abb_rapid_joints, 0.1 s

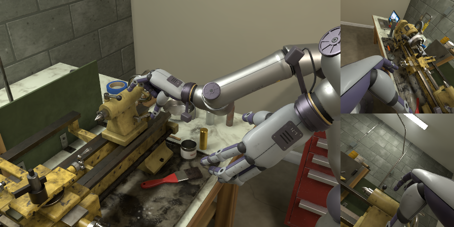R joints -12 14 109 27 -38 -42, 637 -269 1148, 80 -7 -59, 59 -5 81, 63, tips 15 -25 130, 25 82 139, 6 28 84, -11 24 77. L joints -67 7 87 129 -91 -24, 310 -10 1249, 62 -51 -60, -33 -86 39, 106, tips 17 12 136, 28 -115 137, 5 -116 138, -18 -116 134. Camera 231 487 1623, 32 -78 -53, -93 -37 -1
T_ROB_R: MoveAbsJ [-11.7,14.2,108.5,26.5,-38.1,-41.8], vmax, fine, tool0;
T_ROB_R: g_MoveTo 63.4;
T_ROB_R: Set_thumb [14.6,-25.3,130.2];
T_ROB_R: Set_index [25.2,81.7,139.1];
T_ROB_R: Set_middle [5.5,27.6,83.9];
T_ROB_R: Set_ring [-10.5,24.3,77.2];
T_ROB_L: MoveAbsJ [-67.2,7.1,86.7,129.2,-90.6,-24.4], vmax, fine, tool0;
T_ROB_L: g_MoveTo 105.6;
T_ROB_L: Set_thumb [16.5,12.1,135.7];
T_ROB_L: Set_index [28.4,-114.9,137.3];
T_ROB_L: Set_middle [5.5,-115.6,137.8];
T_ROB_L: Set_ring [-17.6,-116.1,133.8];

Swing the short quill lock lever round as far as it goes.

T_ROB_R: MoveAbsJ [-11.7,14.5,108.3,26.5,-38.2,-41.8], vmax, fine, tool0;
T_ROB_R: g_MoveTo 62.3;
T_ROB_R: Set_thumb [14.7,-25.4,130.2];
T_ROB_R: Set_index [25.4,79.5,138.6];
T_ROB_R: Set_ring [-10.7,24.3,77.2];
